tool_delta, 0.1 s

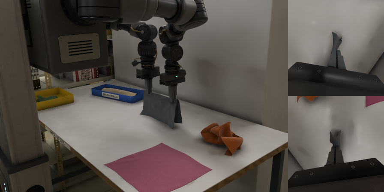R 114 385 1207, 0 100 0, -80 0 -60, 2. L 9 386 1351, 0 100 0, 80 0 60, 2. Base. Camera 514, -1 29 96, 100 4 0

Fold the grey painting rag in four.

R500524484500500500498 L501476483501500500498 B500500500
